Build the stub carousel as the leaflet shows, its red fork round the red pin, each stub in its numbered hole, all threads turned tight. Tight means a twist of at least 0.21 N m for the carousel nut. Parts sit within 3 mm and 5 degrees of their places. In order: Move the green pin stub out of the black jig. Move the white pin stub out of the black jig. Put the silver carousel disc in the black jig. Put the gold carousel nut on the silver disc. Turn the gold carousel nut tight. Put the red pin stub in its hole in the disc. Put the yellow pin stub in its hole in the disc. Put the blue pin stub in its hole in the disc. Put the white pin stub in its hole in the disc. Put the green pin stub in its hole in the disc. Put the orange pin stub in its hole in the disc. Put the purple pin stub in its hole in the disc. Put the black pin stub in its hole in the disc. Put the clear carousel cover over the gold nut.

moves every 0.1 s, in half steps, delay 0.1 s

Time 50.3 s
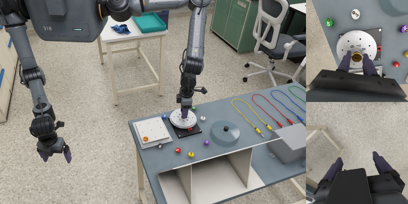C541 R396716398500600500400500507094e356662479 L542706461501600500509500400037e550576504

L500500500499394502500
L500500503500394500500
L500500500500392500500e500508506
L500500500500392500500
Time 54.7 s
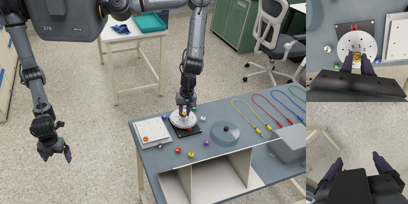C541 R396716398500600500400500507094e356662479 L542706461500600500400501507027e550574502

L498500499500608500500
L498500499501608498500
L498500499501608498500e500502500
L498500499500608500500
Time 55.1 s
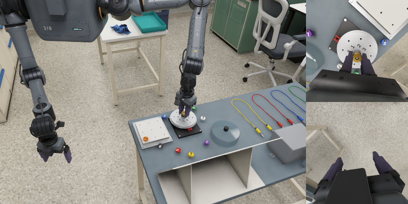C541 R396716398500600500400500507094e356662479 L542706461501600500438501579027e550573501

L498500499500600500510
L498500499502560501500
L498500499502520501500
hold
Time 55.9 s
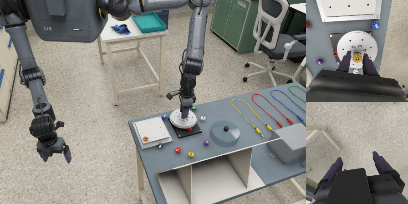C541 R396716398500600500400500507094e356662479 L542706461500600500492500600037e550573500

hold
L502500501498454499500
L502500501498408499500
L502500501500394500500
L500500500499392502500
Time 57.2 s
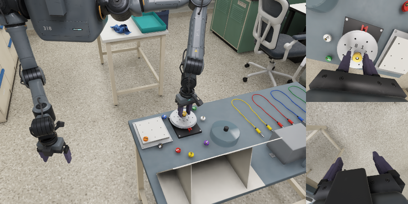C541 R396716398500600500400500507094e356662479 L542706461500600500413500451037e550575503

L502502501500392500500
L502500501500394500500
L500500500500394500500
L498500499500392500500e500506513
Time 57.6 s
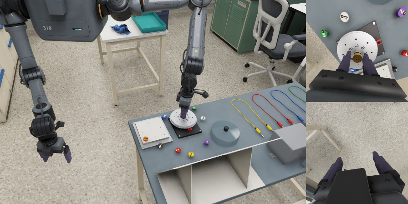C541 R396716398500600500400500507094e356661479 L542706461500600500477500403037e550575503

L498500499500392500500
L500498500500392500500
L500498500500392500500
L500500500500392500500
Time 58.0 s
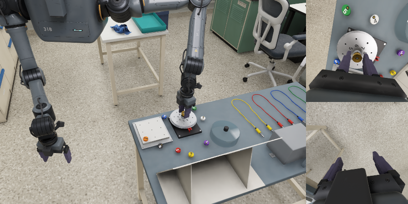C541 R396716398500600500400500507094e356663479 L542706461500600500557500418037e550576505

L500502500500392500500
L500502500500394500500
L498500499500394500500
L500500500498392499500e501506508
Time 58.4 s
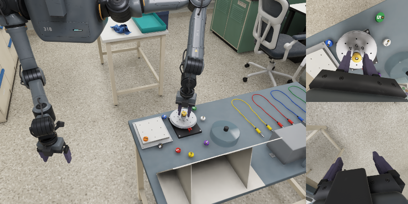C541 R396716398500600500400500507094e356663479 L542706461500600500599500486037e550577505

L500500500497392500500
L500500500499392502500
L500500500500392500500
L500500500500400500500e500510506
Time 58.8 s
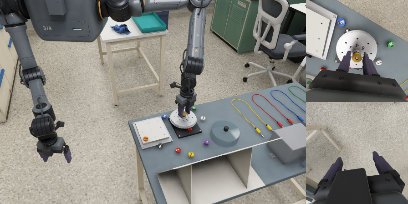C541 R396716398500600500400500507094e356662479 L542706461500600500577500564037e550578507

L499500502500438500500
hold
L500500500500498500500
L501500498499500502463
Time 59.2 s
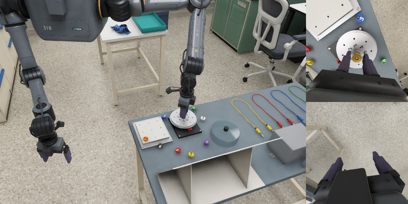C541 R396716398500600500400500507094e356661479 L542706461501600500539500592037e550579508

hold
hold
hold
hold
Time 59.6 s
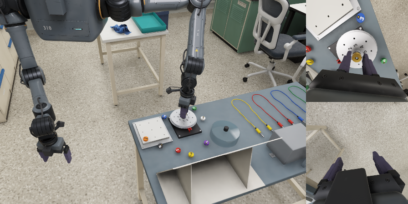C541 R396716398500600500400500507094e356661479 L542706461500600499539500592028e550579508

hold
L500500500501508498500
L500500500501546498500
L499500502500586500500
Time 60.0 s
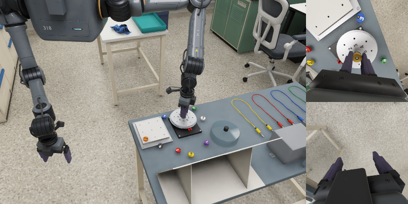C541 R396716398500600500400500507094e356661479 L542706461500600500541500591027e550579508

L499500502500604500500
L499500502503608500500
L500500503503608500500
L502500501501608498500e500500500
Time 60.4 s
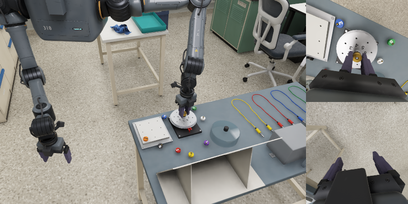C541 R396716398500600500400500507094e356661479 L542706461500600500592500540027e550577506

L502500501501608498500
L502500501500608500500
L502500501500608500500
L502500501501608498500
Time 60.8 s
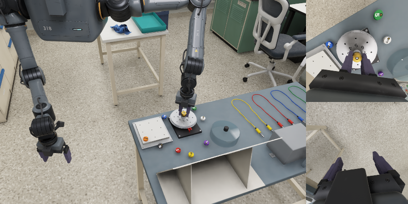C541 R396716398500600500400500507094e356662479 L542707461500600500591500459027e550577505

L502500501501606498500
L502500501501608498500e500500500
L502500501500608500500
L502500501500606500500
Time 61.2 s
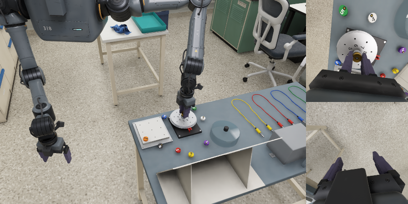C541 R396716398500600500400500507094e356662479 L542707461500600500532500405027e550576504

L502500501500608500500
L502500501500608500500
L502500501501608498500
L502500501500608500500
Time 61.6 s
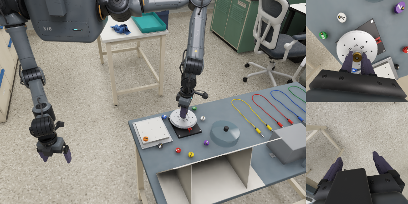C541 R396716398500600500400500507094e356662479 L542707461500600500452500412027e550575503

L500500500500608500500e500502500
L500500500500606500500
L500500500500606500500
L500500500500608500500
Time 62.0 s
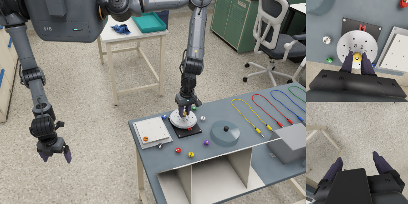C541 R396716398500600500400500507094e356662479 L542707461500600500403500476027e550575502

L500500500500608500500
L500500500500608500500
L500500500500608500500
L500500500500608500500e500502500
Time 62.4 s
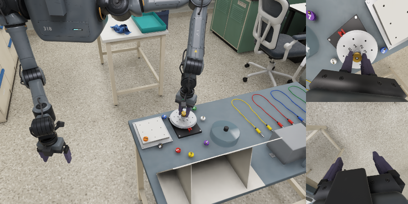C541 R396716398500600500400500507094e356662479 L542707461500600500417500555027e550574501

L500500500500608500500
L500500500500600500510
L500500500500562500500
hold
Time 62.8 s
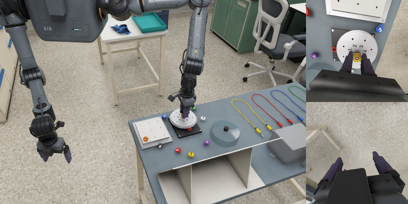C541 R396716398500600500400500507094e356662479 L542707461500600500482500598027e550573500

hold
L500500500
hold
hold
L500500500500454500500
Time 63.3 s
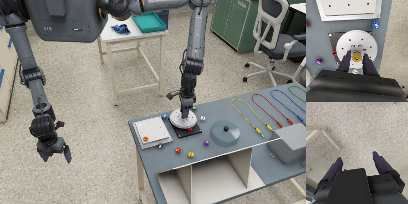C541 R396716398500600500400500507094e356662479 L542707461500600500491500600037e550573500

L500500500498408499500
L500500500500394500500
L499500502500394500500
L500500500500392500500e501506508
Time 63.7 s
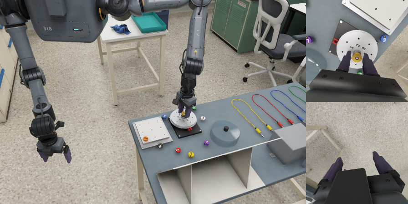C541 R396716398500600500400500507094e356662479 L542707461500600500432500574037e550573501

L498500499500392500500
L498500499500392500500
L500500500500392500500
L500500500500394500500
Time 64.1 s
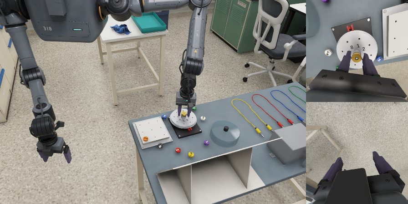C541 R396716398500600500400500507094e356662479 L542707461500600500400500500037e550574502

L500500500500392500500
L500500500498392499500e501506508
L500500500498392499500
L500500500500392500500
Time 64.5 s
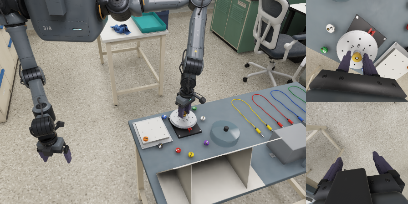C541 R396716398500600500400500507094e356662479 L542707461501600500433500426037e550575503

L500500500500394500500
L501500498500394500500
L500500500499392502500
L500500500499392502500e500506513
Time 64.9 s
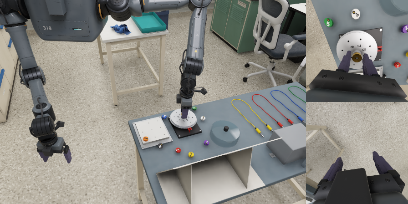C541 R396716398500600500400500507094e356661479 L542707461500600500509500400037e550576503

L500500500500392500500
L500500500500392500500
L502500501500392500500
L500500500500392500500
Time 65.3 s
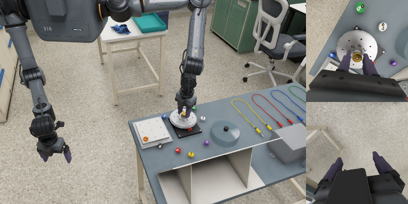C541 R396716398500600500400500507094e356662479 L542707461500600500579500439037e550577505

L500500500500394500500
L500500500500394500500
L500500500500392500500e500506506
L500500500499392502500
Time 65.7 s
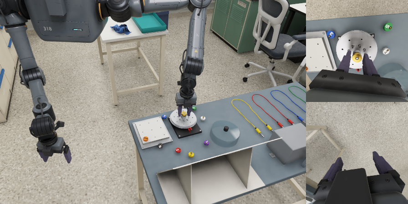C541 R396716398500600500400500507094e356662479 L542707461501600500599499517037e550577505

L500500500499392502500
L500500500500392500500
L500500500500400500500e500508506
L500500500500438500500
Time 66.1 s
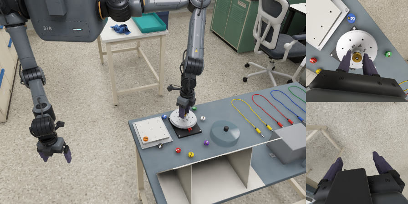C541 R396716398500600500400500507094e356662479 L542707461500600500555500584037e550578506

hold
L500500500500498500500
L500500500500500500463
hold
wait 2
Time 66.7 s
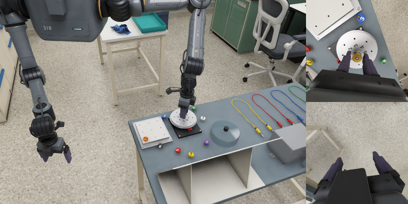C541 R396716398500600500400500507094e356661479 L542707461500600500538500592037e550579507

hold
hold
L500500500500508500500
L500500500500546500500
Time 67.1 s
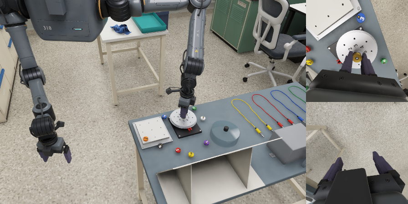C541 R396716398500600500400500507094e356661479 L542707461501600500538500592027e550579507

L500500500500586500500
L500500500500604500500
L500500500500608500500
L500500500500608500500e500500497
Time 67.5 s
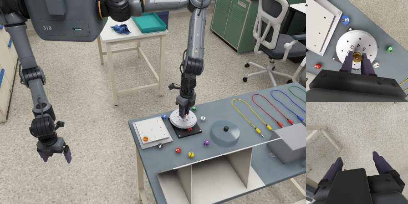C541 R396716398500600500400500507094e356661479 L542707461501600500581500559027e550578506

L500500500500608500500
L500500500500608500500
L500500500501606498500
L500500500501606498500
